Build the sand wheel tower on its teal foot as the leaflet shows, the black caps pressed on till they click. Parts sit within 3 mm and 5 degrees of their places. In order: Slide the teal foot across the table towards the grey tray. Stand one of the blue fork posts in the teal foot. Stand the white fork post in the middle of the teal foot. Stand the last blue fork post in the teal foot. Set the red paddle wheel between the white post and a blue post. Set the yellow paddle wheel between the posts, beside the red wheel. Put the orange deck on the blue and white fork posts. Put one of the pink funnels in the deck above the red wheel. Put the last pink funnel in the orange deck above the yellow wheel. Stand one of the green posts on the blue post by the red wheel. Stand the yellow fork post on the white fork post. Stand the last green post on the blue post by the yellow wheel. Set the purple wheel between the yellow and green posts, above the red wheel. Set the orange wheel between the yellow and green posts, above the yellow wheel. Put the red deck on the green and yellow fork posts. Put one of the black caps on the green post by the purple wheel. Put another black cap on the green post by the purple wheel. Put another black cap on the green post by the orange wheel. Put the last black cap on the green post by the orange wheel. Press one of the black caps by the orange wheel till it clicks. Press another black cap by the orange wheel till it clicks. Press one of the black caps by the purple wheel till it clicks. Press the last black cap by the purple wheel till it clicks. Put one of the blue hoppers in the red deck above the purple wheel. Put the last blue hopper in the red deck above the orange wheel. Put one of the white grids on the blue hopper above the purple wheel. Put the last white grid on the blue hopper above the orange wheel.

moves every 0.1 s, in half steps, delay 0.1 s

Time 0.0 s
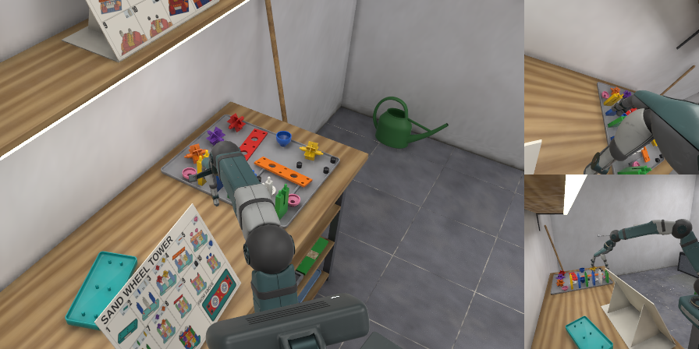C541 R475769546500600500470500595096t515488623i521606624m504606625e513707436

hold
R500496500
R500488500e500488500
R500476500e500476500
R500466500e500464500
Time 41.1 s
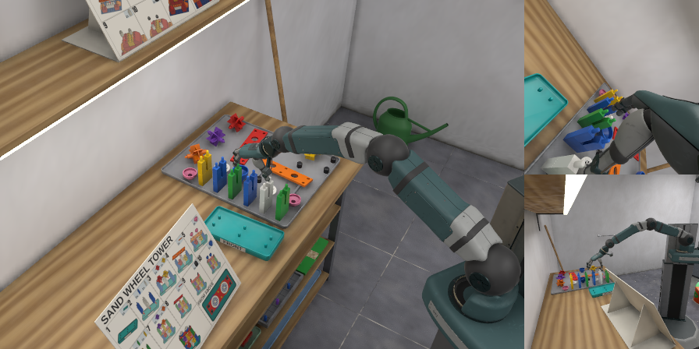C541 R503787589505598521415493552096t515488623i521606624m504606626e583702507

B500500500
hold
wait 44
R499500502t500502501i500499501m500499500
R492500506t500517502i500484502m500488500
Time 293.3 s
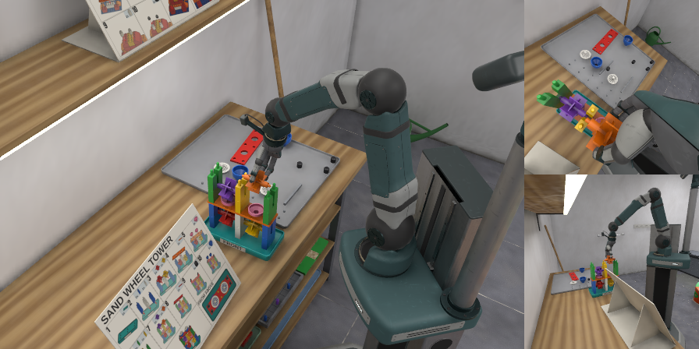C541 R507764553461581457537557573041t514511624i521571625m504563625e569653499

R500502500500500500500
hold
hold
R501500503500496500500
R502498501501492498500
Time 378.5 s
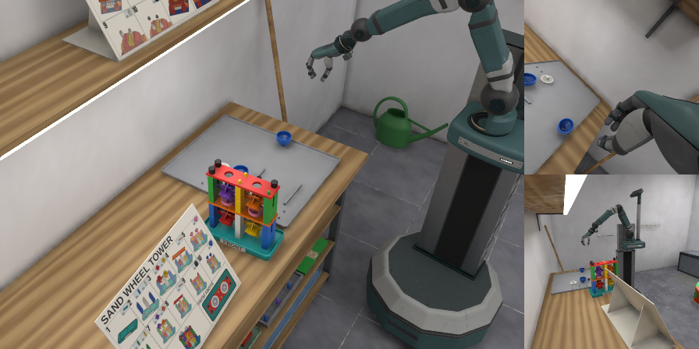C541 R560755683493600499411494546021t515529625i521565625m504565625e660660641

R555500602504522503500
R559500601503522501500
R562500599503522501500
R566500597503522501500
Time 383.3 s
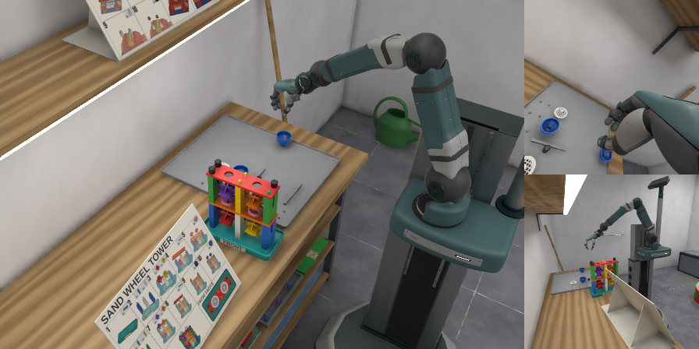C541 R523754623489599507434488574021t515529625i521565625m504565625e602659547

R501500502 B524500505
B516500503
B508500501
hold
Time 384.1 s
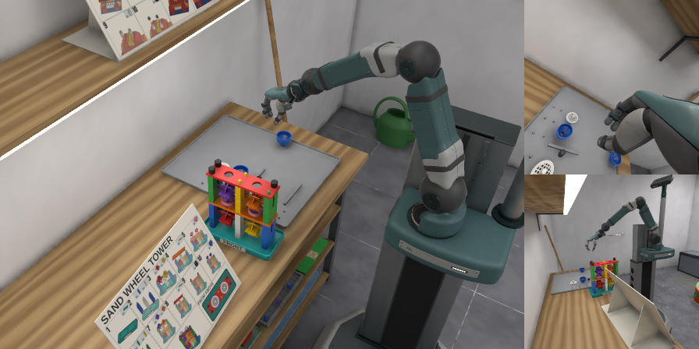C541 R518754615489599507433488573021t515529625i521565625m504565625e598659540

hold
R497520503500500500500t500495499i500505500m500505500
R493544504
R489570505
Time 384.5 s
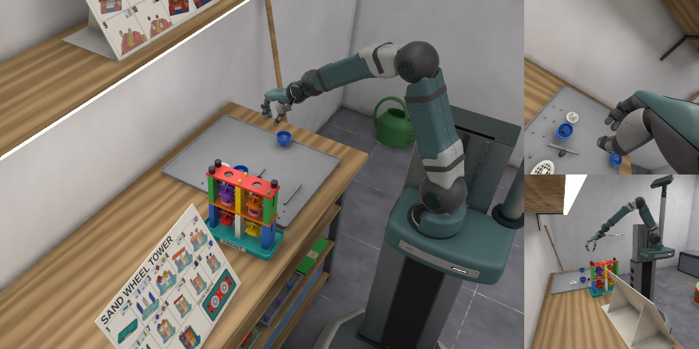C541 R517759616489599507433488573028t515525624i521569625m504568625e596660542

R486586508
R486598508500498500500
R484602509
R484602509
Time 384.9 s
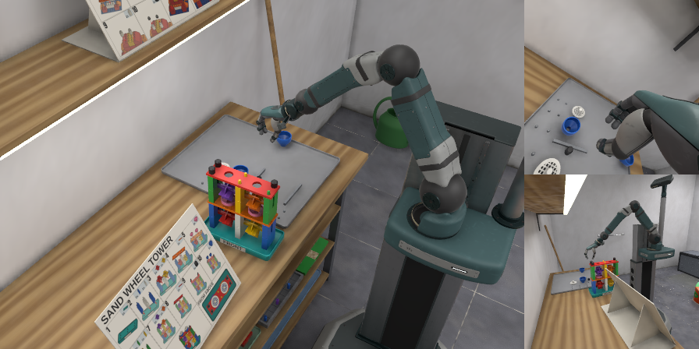C541 R514779617489599506433488573031t515524624i521570626m504569625e587669551

R484602509
R486602508
R486600508
R488590508500498500500
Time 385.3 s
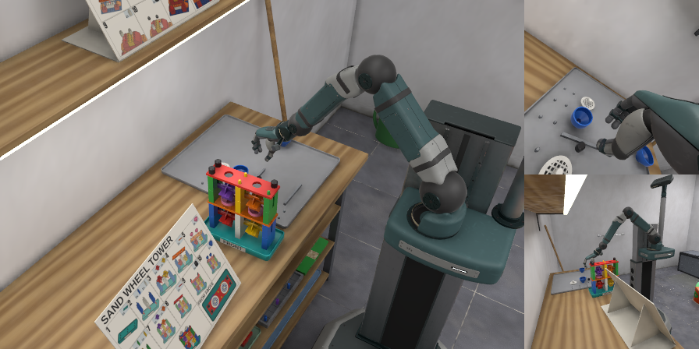C541 R511798619489599506432488573031t515524624i521570626m504569625e580678558

R491578505
R494560502
R498542501
R500522500
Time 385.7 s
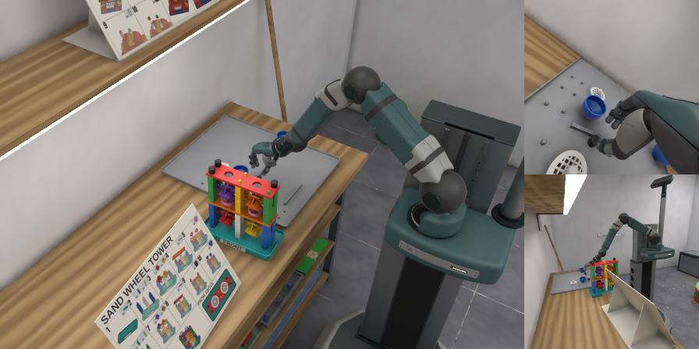C541 R510814620489599506432488572031t515524624i521570626m504569625e573692564

R502510499
hold
hold
hold
R500514500
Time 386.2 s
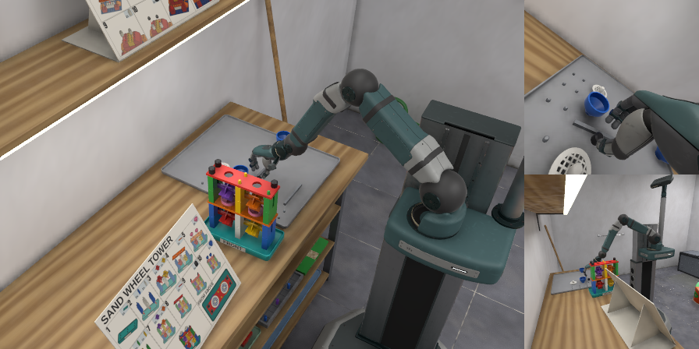C541 R510815620489599506432488572031t515524624i521570626m504569625e572693565

R500528500
R500534500
R500530500502500501500
R500518500
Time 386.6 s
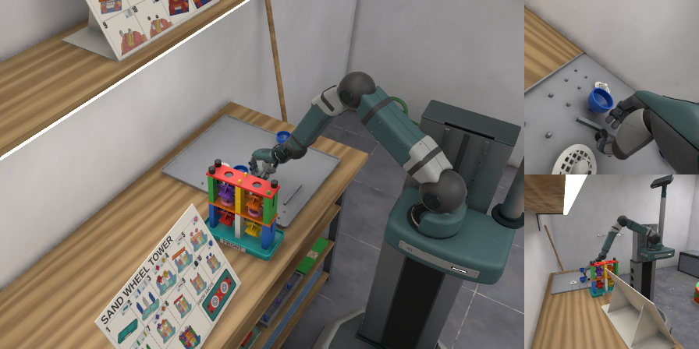C541 R510820620489599506432488572031t515524624i521570626m504569625e571696566

R500506500500500500500
hold
hold
Rt500504501i500495500m500495500
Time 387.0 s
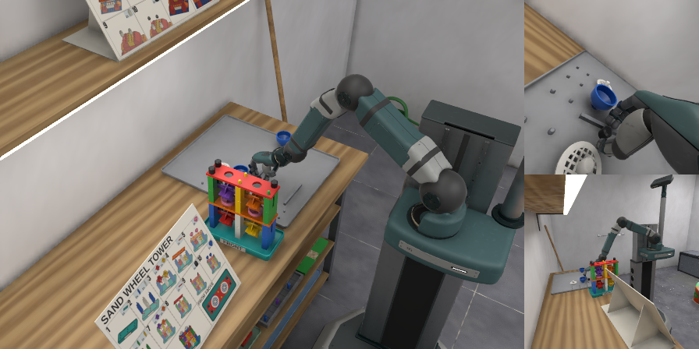C541 R510822620489599507432488572031t515524624i521570626m504569625e570698567

hold
Rt500504500i500494500m500495500
Rt500506500i500494500m500495500
Ri500494500m500495500
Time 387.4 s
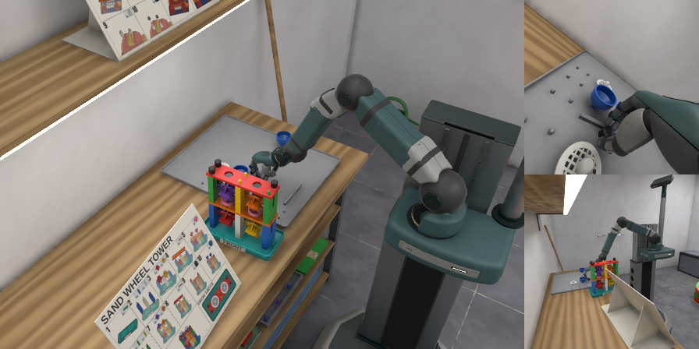C541 R510822620489599507432488572022t515528625i521564626m504564625e570698567

Rt500505500i500494500m500495500
Rt500505500i500494500m500495500
Rt500502500i500498500m500499500
Rt500506498i499496498m500499499
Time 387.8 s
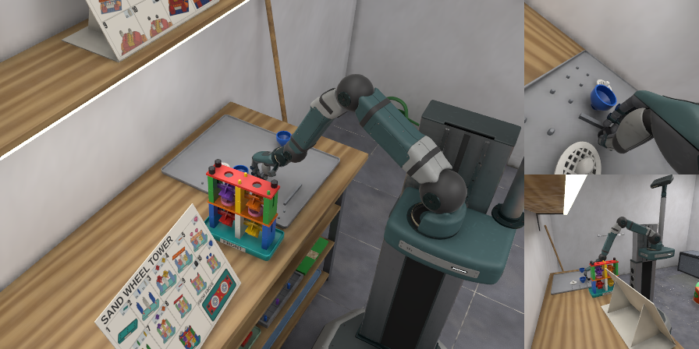C541 R510822620489599507432488572014t515531625i522560626m504560626e570698567

Rt501510496i499494497m501498498
R501498498t501512496i499492497m501496498
R500478500
R500456500
R500438500
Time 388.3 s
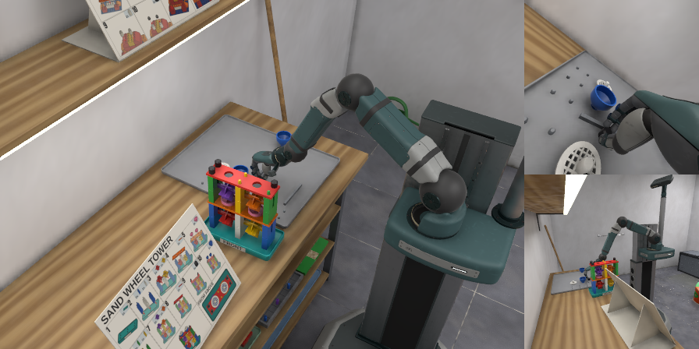C541 R510821620489599507432488572013t515532624i521559626m504560625e571697566

R500424500
R500408500
R500396500
R502392499
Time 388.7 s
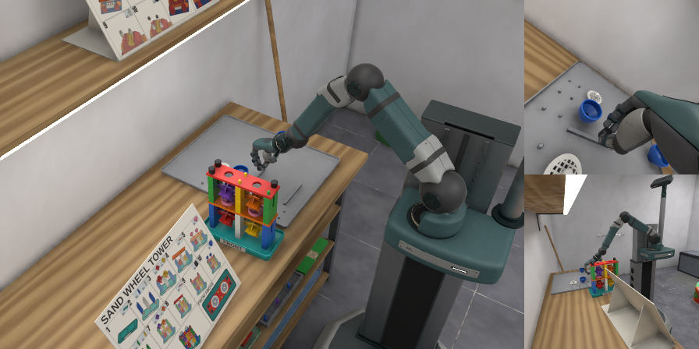C541 R510805620489599507432487572013t515532624i521559626m504560625e575685562

R499392498
R498402486500498500500
R495414470500496500500
R492436446500492500500
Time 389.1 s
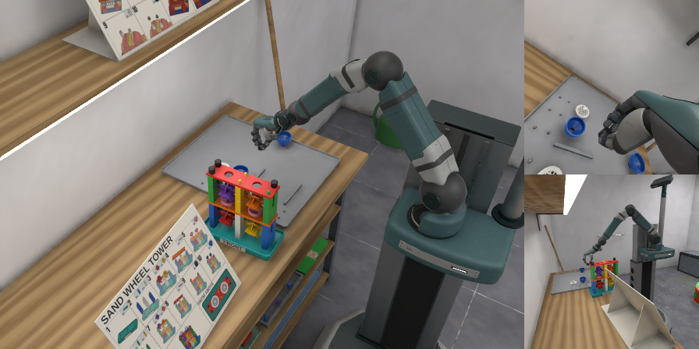C541 R510782619489599507432487572013t515532624i521559626m504560625e584672553

R489456422499488498500
R491468405499486498500
R492470396498484501500
R497470392498484501500
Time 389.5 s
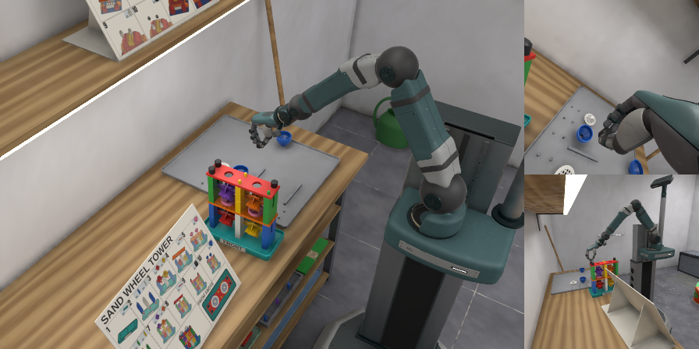C541 R508772604488599506426487566013t515532624i521559626m504560625e589664543

R500468394498484501500
R504468394498484501500
R508468393498484501500
R514468394498482501500
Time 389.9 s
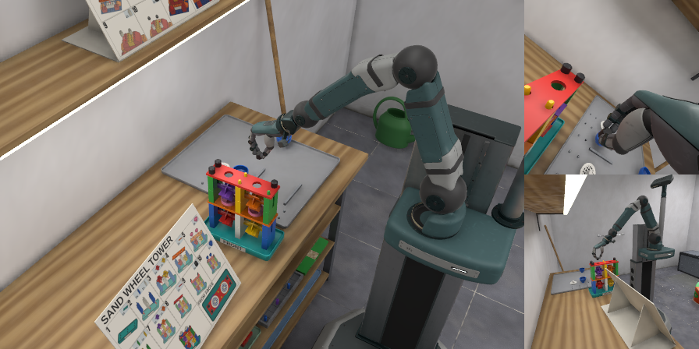C541 R509764580487599504418487556013t515532624i521559626m504560625e598656529

R519468394498482499500
R523466395498482499500
R528466396498482501500
R531466401498482501500
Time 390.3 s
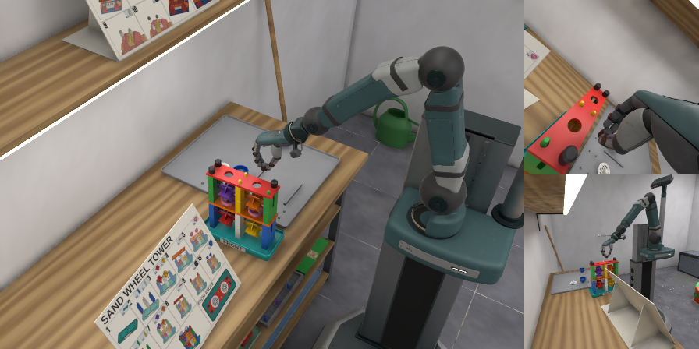C541 R514757558487599502412487545013t515532624i521559626m504560625e611651519

R532470411498484499500
R527476429498486499500
R519484451500490500500
R509492472
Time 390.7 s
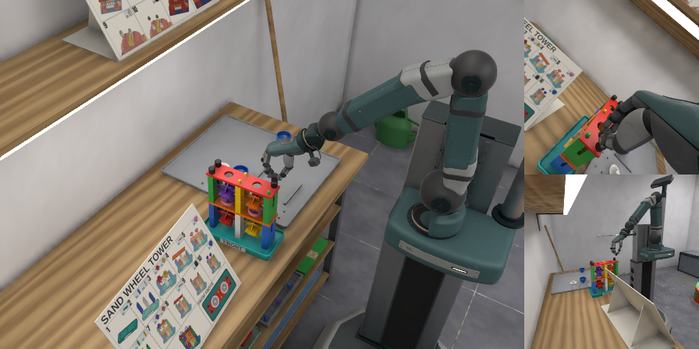C541 R520751542486599500407487535013t515532624i521559626m504560625e624650514

hold
R499500496498500499500
hold
hold
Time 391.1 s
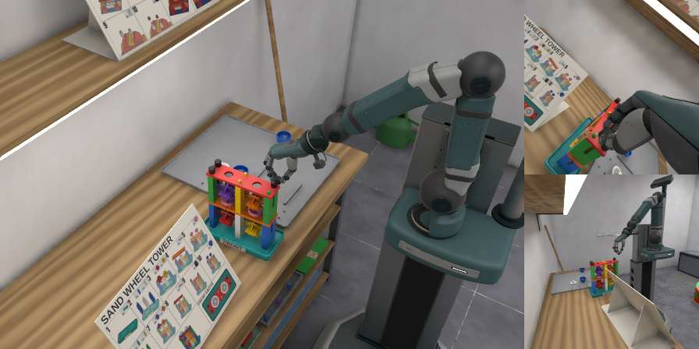C541 R521751540486599499407488534013t515532624i521559626m504560625e624650513

R482512503501500504500
R469524507502498508500
R471534507
R486534502501500504500
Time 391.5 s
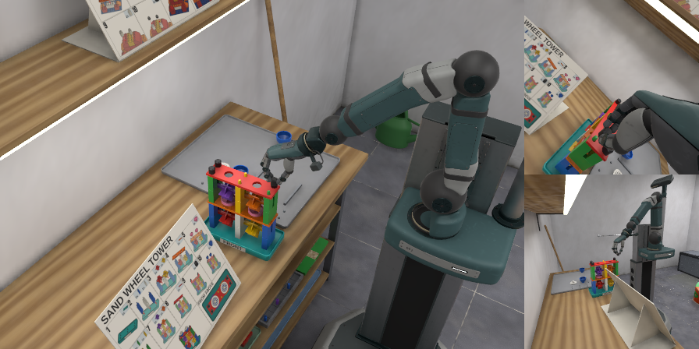C541 R518753540484599500407485534013t515532624i521559626m504560625e620650515

R496522501
R500510500
R500504500
R500502500
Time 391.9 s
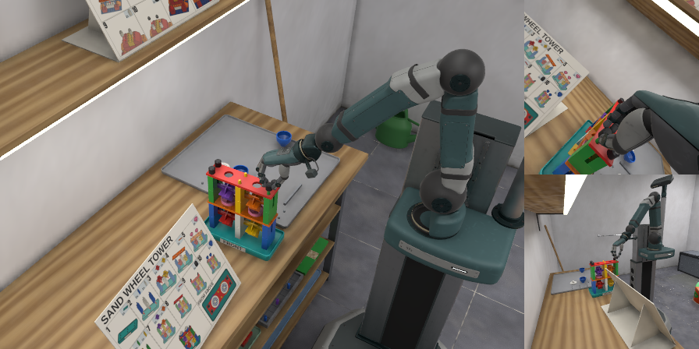C541 R516758541483598500407483534013t515532624i521559626m504560625e615651516

hold
hold
R501502502
R501504504
R501504504
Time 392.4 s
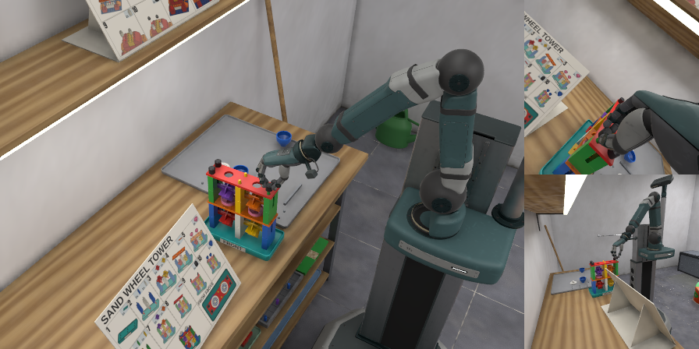C541 R516759541483598500407483534013t515532624i521559626m504560625e614651516

R501506502
R500510500
R500514500
R500516500
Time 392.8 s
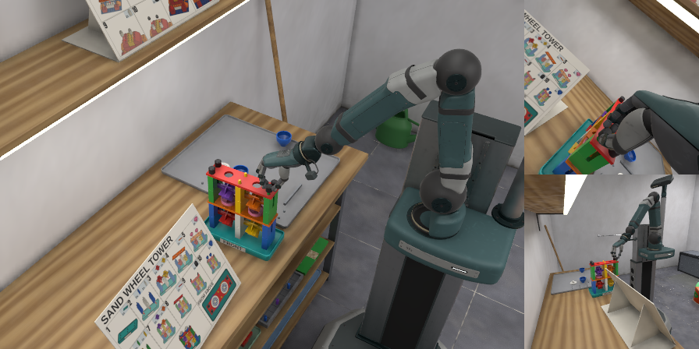C541 R516761541483598501407483534013t515532624i521559626m504560625e612651517

R500516500
R500510500
R500504500
hold
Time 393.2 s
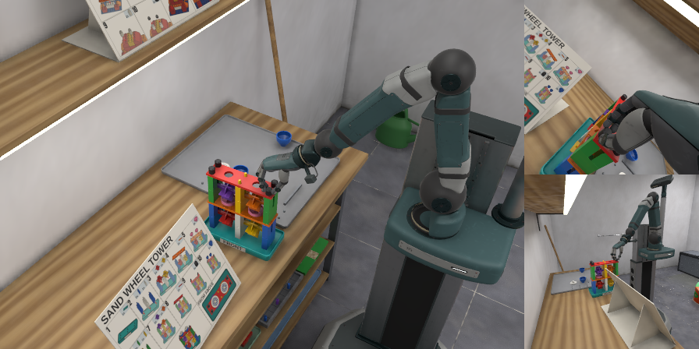C541 R516763541483598501407483534013t515532624i521559626m504560625e610651518

hold
Rt501505499i500496499m500498499
Rt500501500i500499500m500499500
Rt500498500i500502500m500502500
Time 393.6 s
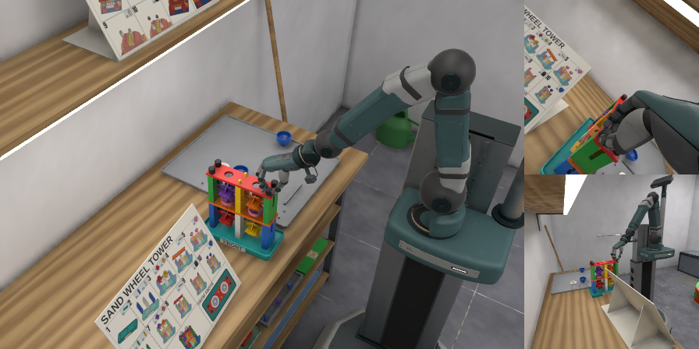C541 R516763541483598501407483534013t515532624i521559626m504560625e610651518

Rt500496500i500504500m500504500
hold
hold
Rt500501500i500502500m500502500
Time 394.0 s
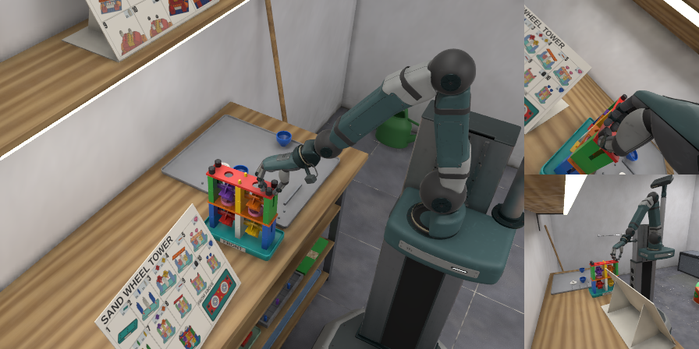C541 R516763541483598501407483534021t515528624i521564626m504564625e610651518

Rt500501500
R500490500
R500472500501500502500
R502464501504498505500
R505470503509496510500
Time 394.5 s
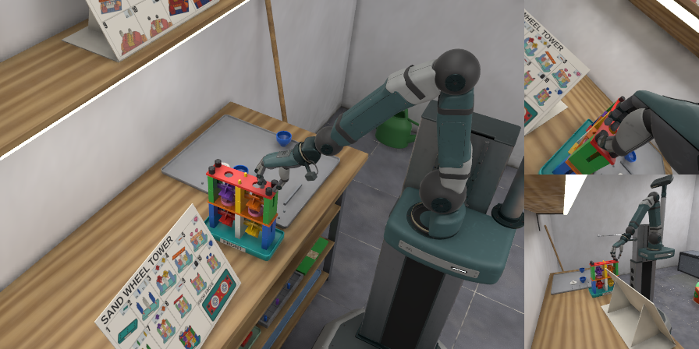C541 R516759541482598501408482534021t515529624i521565626m504565625e613651517

R503480503512494511500
R503488503510496512500
R502494501507498508500
R501496502503498503500
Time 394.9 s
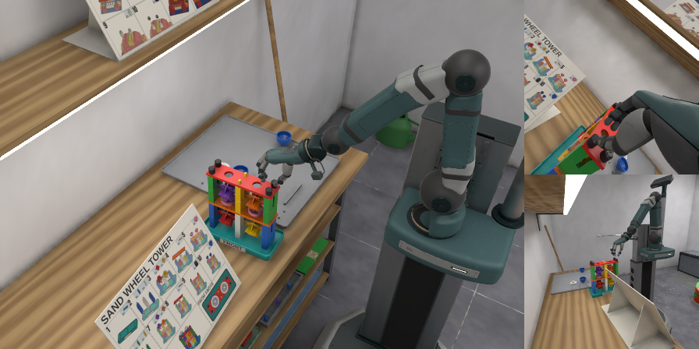C541 R517755542473596507408472529021t515529624i521565626m504565625e618650515

hold
R500500500
hold
Rt504502500i500505500m500501500
Rt527514497i501525500m500512503
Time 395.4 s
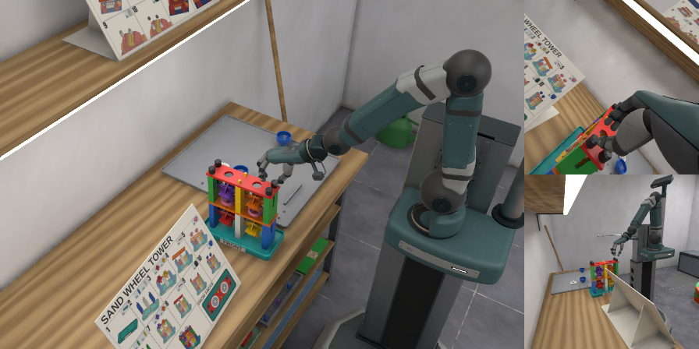C541 R516755542473596508408472528021t515529624i521565626m504565625e618650515

Rt546532485i503554491m499545503
Rt546549469i504565477m500564493
Rt521557457i504548476m500569476
Rt496547462m501542478
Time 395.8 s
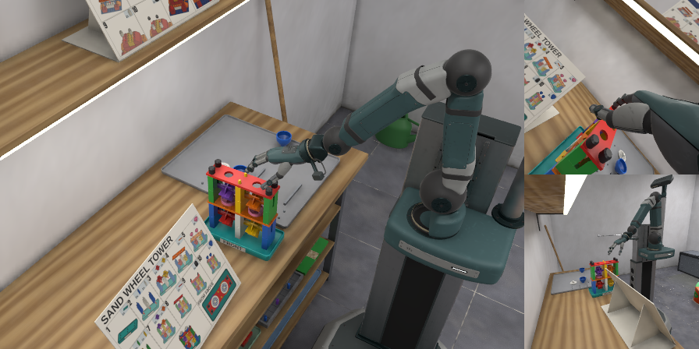C541 R516755542473596508408472528041t568566605i525625613m504618626e618650515

Rt488527477i501508493
Rt492509494i499499501m500503497
Rt499494505i494481515m499478514
Rt495480512i490449526m499431515
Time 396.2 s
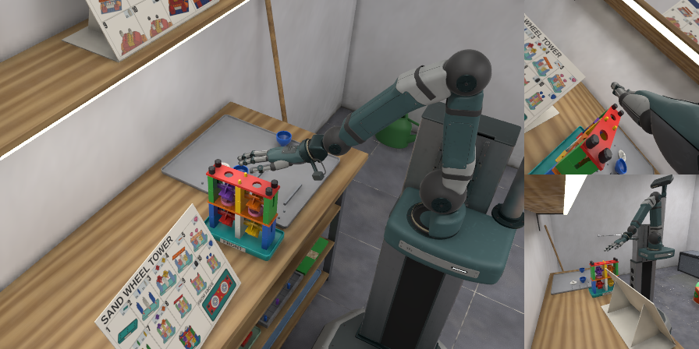C541 R516755542473596508408472528026t560601576i526637604m504647608e618650515

Rt484466511i492420519m501404482
Rt471457502i496434508m503423454
Rt471462495i501462499m502464454
Rt479476494i501488498
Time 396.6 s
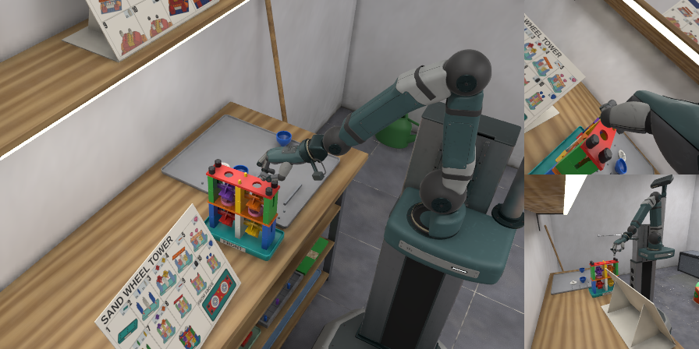C541 R516755542473596508408472528000t538564587i516559627m505546588e618650515

Rt490489496i500495499m500499494
Rt497496499i500498499m500500497
R498508501t498498499i500497499
R498524501t498498499i501496499
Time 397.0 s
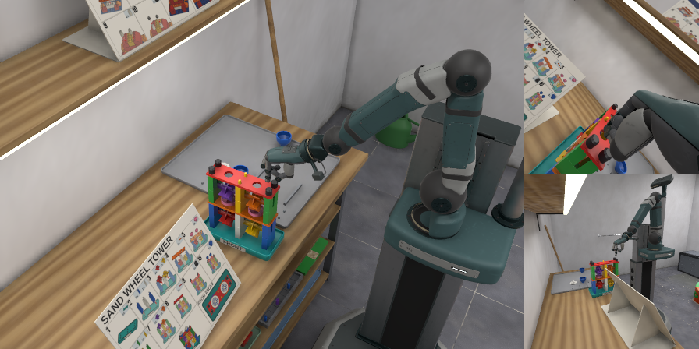C541 R516755542473596508408472528000t523546582i517551625m506543575e617650516

R498532501
R498528501t499499499
R500520500
hold
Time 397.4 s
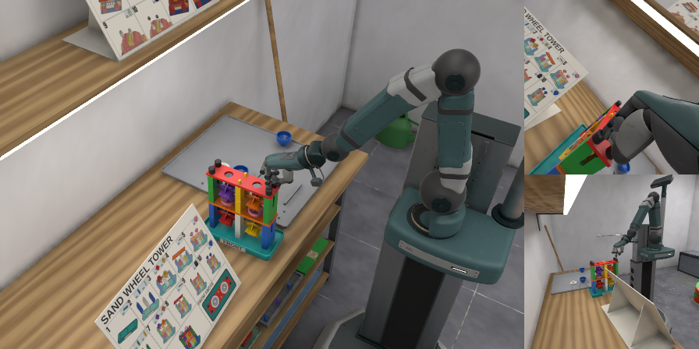C541 R516761542473596508408472528000t521544581i517548625m506543574e613651517

R502504499i500499500
hold
hold
R500512500
R500520500
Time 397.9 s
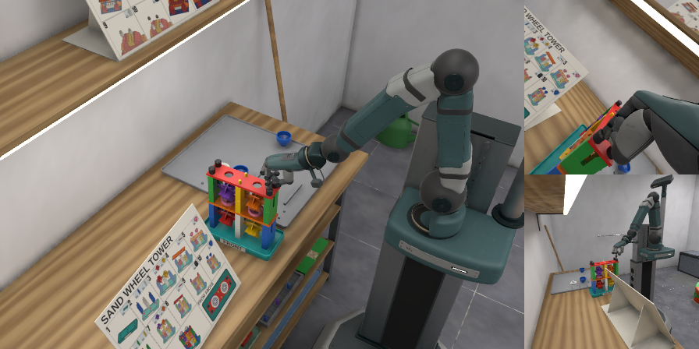C541 R516761542473596508408472528000t521544580i517549625m506543574e612651517

R500522500i500498499
R502526499
R502526501i500497499
R502528501i501495499
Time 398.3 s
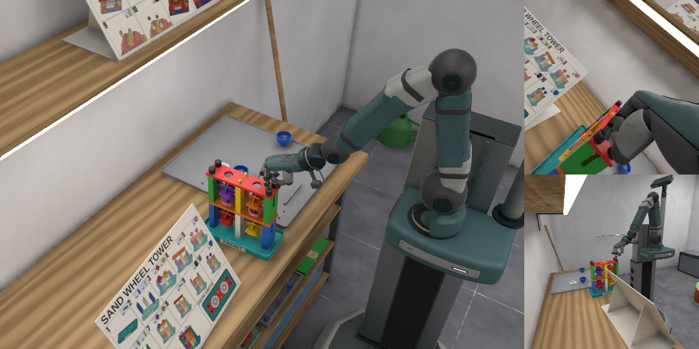C541 R516762542471595508409470528000t521544580i517549625m506543574e610651518

hold
Ri500497499
R504518499i500499500
R506508498
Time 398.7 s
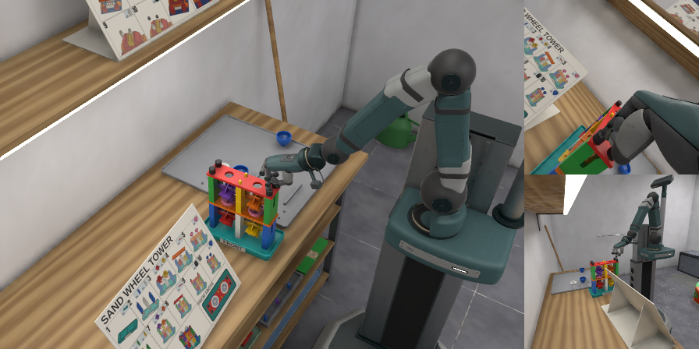C541 R515762543471595508409470528000t521544580i517546624m506543574e610651518

R504496501i500499500
R502488501
R500488500
R500496500i500501500
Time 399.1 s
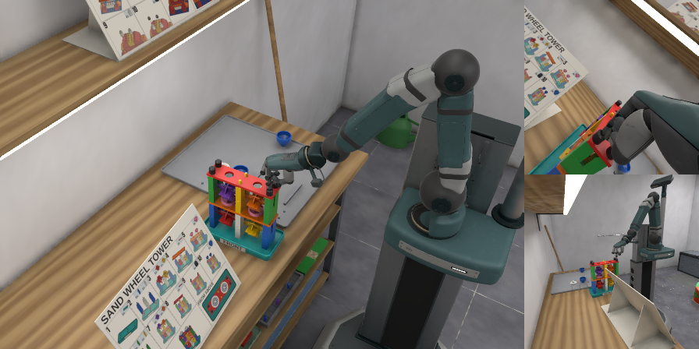C541 R516760542473596508408472528000t521544580i517546624m506543574e613651517

R500506500i500502501
R500512500
hold
R500504500i500499500
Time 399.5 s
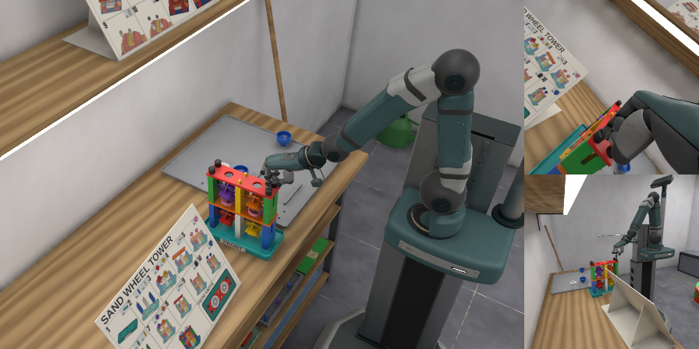C541 R516761542473596508408472528000t521544580i517548625m506543574e612651517

Ri500499500
hold
hold
R501510502
R501520502i499500500
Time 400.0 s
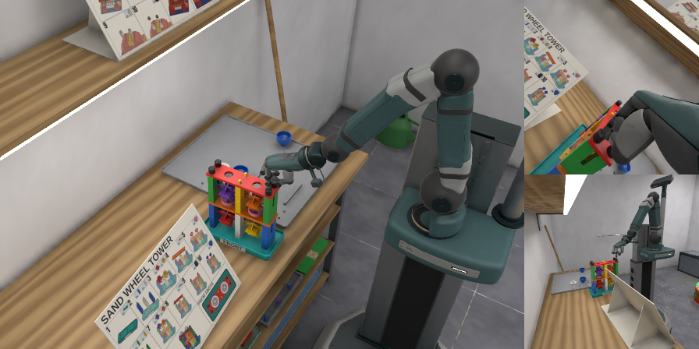C541 R516761542473596508408472528000t521544580i517548624m506543574e612651517

R500526500
R500532500
R501534502
R501536502
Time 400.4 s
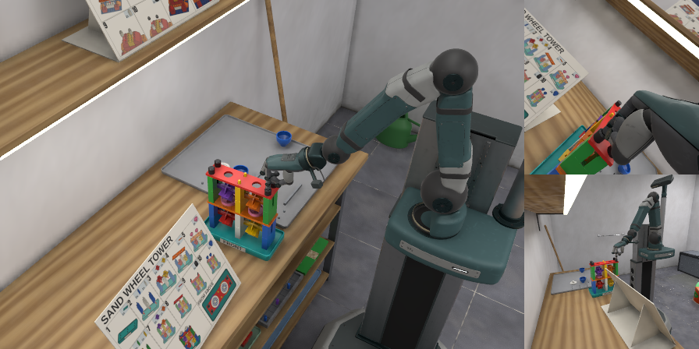C541 R516761542471595508409470528000t521544580i517548624m506543574e610651518

hold
hold
R501530502
R502518501
R501506504
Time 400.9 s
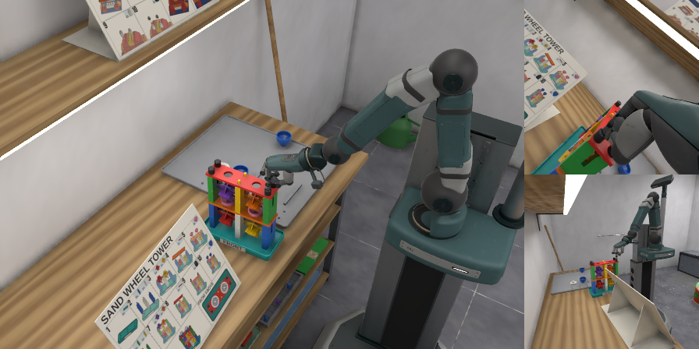C541 R516761542471595508409470528000t521544580i517548625m506543574e611651517

R501494504
R501490502
hold
R500502500
